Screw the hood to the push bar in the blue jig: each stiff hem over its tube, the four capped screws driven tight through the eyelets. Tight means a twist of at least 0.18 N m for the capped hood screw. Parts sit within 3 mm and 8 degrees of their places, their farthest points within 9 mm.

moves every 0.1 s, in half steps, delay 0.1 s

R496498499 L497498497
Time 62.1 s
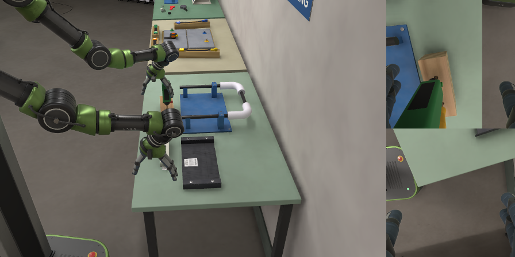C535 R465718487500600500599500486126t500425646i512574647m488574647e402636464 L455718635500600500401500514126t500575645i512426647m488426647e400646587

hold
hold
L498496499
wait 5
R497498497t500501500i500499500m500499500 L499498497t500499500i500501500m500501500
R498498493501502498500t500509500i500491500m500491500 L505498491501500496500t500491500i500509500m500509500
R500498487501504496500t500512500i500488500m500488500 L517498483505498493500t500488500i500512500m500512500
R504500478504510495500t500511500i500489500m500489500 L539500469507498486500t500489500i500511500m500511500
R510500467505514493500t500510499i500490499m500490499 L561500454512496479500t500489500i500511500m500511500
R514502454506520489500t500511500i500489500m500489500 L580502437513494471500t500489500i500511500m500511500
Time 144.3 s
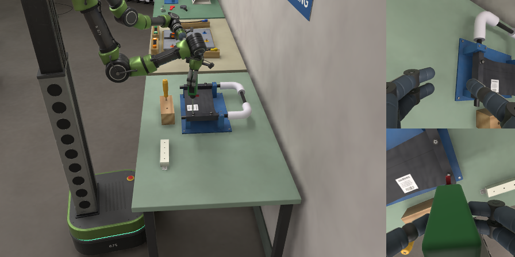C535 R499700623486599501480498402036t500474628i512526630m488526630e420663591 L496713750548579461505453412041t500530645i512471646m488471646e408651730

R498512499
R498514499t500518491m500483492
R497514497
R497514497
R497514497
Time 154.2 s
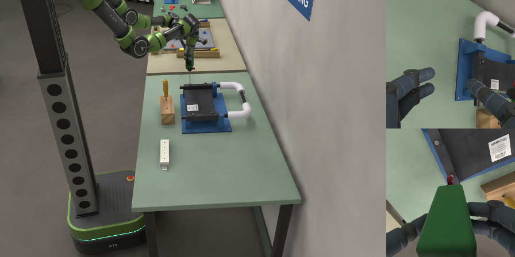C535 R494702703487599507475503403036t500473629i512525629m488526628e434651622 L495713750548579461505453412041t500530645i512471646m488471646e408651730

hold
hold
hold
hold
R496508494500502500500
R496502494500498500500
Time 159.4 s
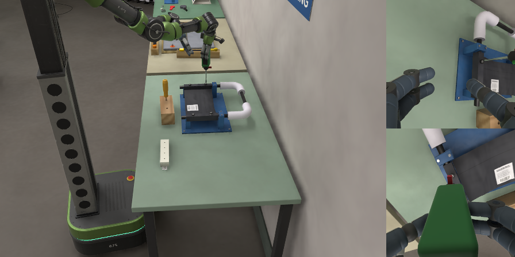C535 R517701704487599506473503404036t500473628i512526629m488526628e452635630 L495713750548579461505453412041t500530645i512471646m488471646e408651730

R494516494
hold
R494516494
hold
R494516494
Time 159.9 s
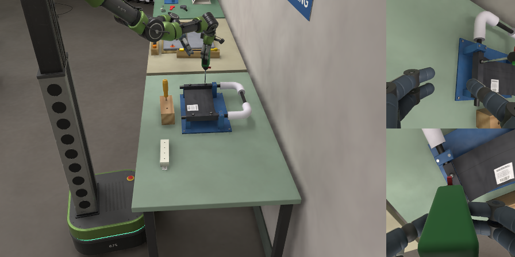C535 R517701704487599506473503404036t500473628i512526629m488526628e452635631 L495713750548579461505453412041t500530645i512471646m488471646e408651730

hold
hold
hold
hold
hold
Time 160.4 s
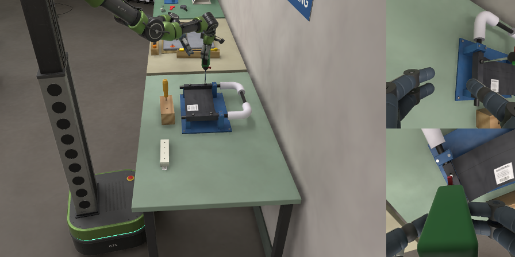C535 R517701704487599506473502404036t500473628i512526629m488526628e452635631 L495713750548579461505453412041t500530645i512471646m488471646e408651730

hold
hold
hold
hold
hold
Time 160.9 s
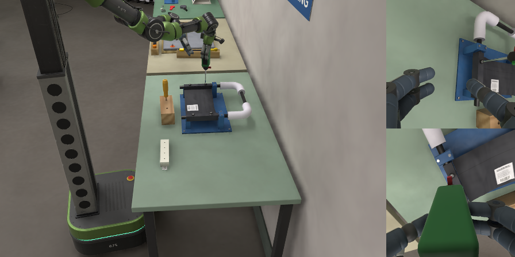C535 R517701704487599506473503404036t500473628i512526629m488526628e452635631 L495713750548579461505453412041t500530645i512471646m488471646e408651730

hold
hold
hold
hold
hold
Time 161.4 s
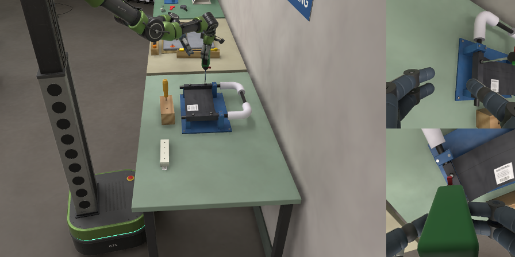C535 R517701704487599506473503404036t500473628i512526629m488526628e452635631 L495713750548579461505453412041t500530645i512471646m488471646e408651730

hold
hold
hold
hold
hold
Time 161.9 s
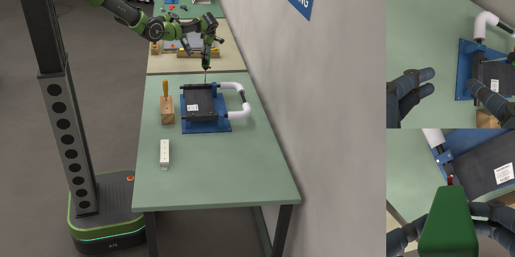C535 R517701704487599506473503404036t500473628i512526629m488526628e452635631 L495713750548579461505453412041t500530645i512471646m488471646e408651730

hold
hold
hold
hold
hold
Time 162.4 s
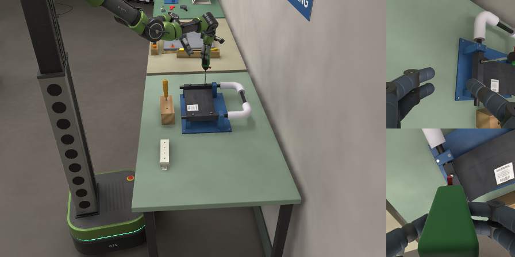C535 R517701704487599506473503404036t500473628i512526629m488526628e452635631 L495713750548579461505453412041t500530645i512471646m488471646e408651730

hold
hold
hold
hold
R494512494500496500500
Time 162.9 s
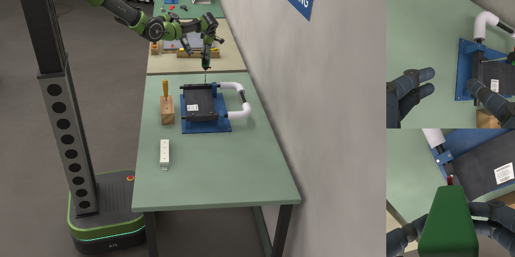C535 R517701704487599506473503404036t500473628i512526629m488526628e452635630 L495713750548579461505453412041t500530645i512471646m488471646e408651730

R494506494500494500500
R494498494500490500500
R496490494500488500500
R496482494
R497478497
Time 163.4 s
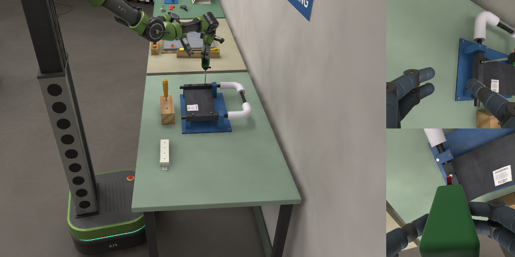C535 R517701704487599505479502402036t500474628i512526630m488526629e452635630 L496713750548579461505453412041t500530645i512471646m488471646e408651730

R497480497
hold
hold
hold
hold
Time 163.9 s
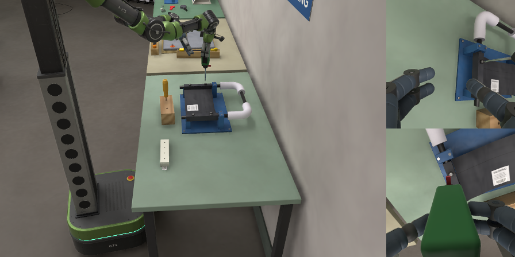C535 R516698704487599505480502402036t500474628i512526630m488526629e452635630 L495713750548579461505453412041t500530645i512471646m488471646e408652730

hold
hold
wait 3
R497496497
R495496496
hold
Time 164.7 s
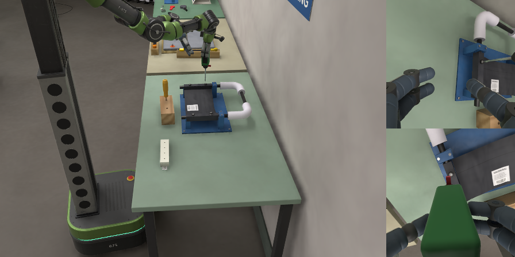C535 R516698704487599505480502402036t500474628i512526630m488526629e452635630 L495713750548579461505453412041t500530645i512471646m488471646e408652730

hold
hold
R499500497497500501500
R499504497494500500500
R499508497
R499512497t500519491i500483493
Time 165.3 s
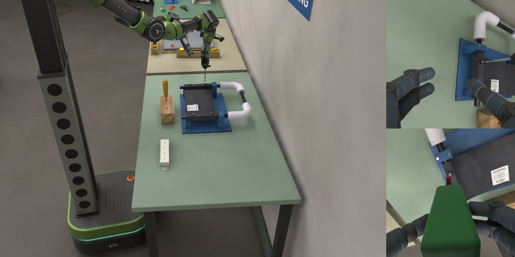C535 R516699704486599503480500402036t500474628i512526630m488526629e452634631 L496713750548579461505453412041t500530645i512471646m488471646e408652730

R499516496
R498516495
R496514494
R496516494
R496518494
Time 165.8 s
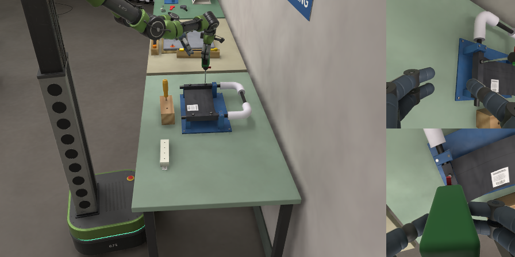C535 R517701704487599503480500402036t500473628i512526629m488526629e453633632 L495713750548579461505453412041t500530645i512471646m488471646e408651730

hold
hold
hold
hold
hold
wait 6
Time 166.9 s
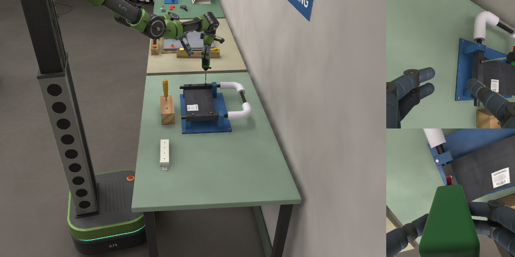C535 R517702704487599503480500402036t500473628i512526629m488526629e454632632 L495713750548579461505453412041t500530645i512471646m488471646e408651730

hold
hold
hold
hold
hold
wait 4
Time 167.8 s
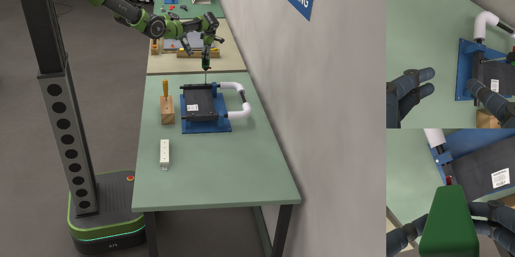C535 R517702704487599503481500402036t500473628i512526629m488527629e454632632 L495713750548579461505453412041t500530645i512471646m488471646e408651730

hold
R494506494499500502500
R494498494499496502500
R494484494500492500500
R495470490500492500500
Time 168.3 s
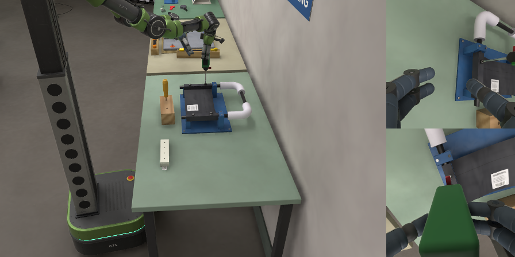C535 R517702704487599502483500401036t500473628i512526629m488526629e454632632 L495713750548579461505453412041t500530645i512471646m488471646e408651730

R497456473
R503448450500502500500
R502468411500504500500
R507484386500506500500
R509498367500506500500
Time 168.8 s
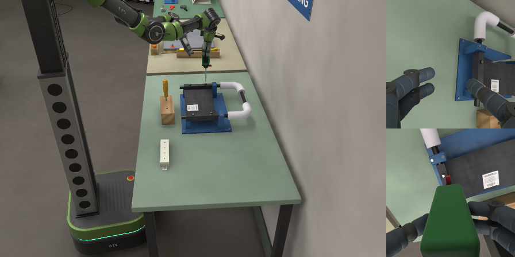C535 R517695697487599502486500401036t500473628i512526630m488526630e451638627 L495713750548578461505453412041t500530645i512471646m488471646e408652729

R511500362500508500500
R509502361500508500500
R509500361500508500500
R509500363500508500500
R509500361500508500500
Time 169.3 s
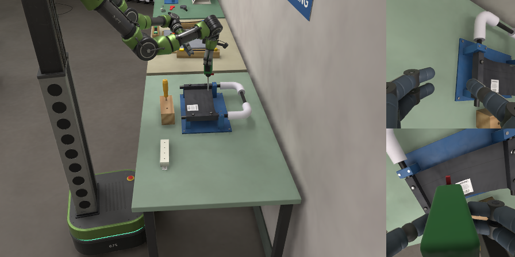C535 R519695669487599503480500402036t500473628i512526630m488526630e445649611 L496713750548579461505453412041t500530645i512471646m488471646e408651730

R509502363500506500500
R509502363500506500500
R508502376498506499500
R507500392498506499500
R505498421
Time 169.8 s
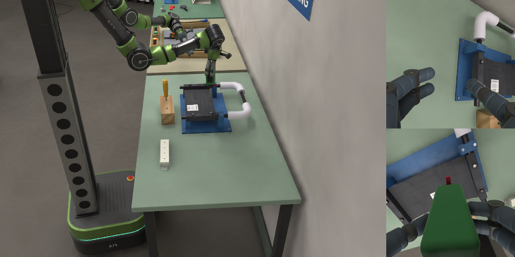C535 R521696640488599504475501403036t500473628i512526630m488526630e440654599 L495713750548579461505453412041t500530645i512471646m488471646e408651730

R502498446
R500498470500502500500
hold
hold
hold
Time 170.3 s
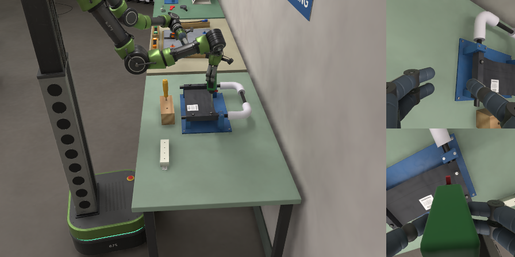C535 R522696629488599504473501404036t500473628i512526630m488526630e439656595 L496713750548579461505453412041t500530645i512471646m488471646e408651730

Rt500519491i500483492m500483492
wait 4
R498496499
hold
hold
R498502489499500502500
R497506478
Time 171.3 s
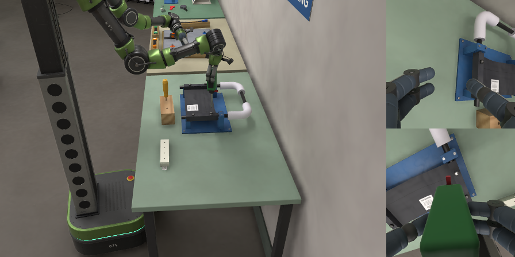C535 R522696629488599504473501404036t500473628i512526630m488526630e439655595 L496713750548579461505453412041t500530645i512471646m488471646e408651730

R496512471
R496516471501500503500
R495518479
R498518489
R498516495
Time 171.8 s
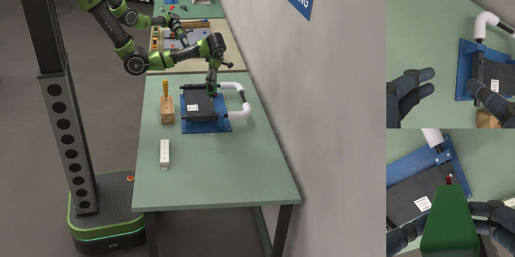C535 R521700625486599504473500404036t500473628i512526630m488526630e439656593 L496713750548579461505453412041t500530645i512471646m488471646e408651730

R497518497
R496518499
R496518499
hold
R495518496
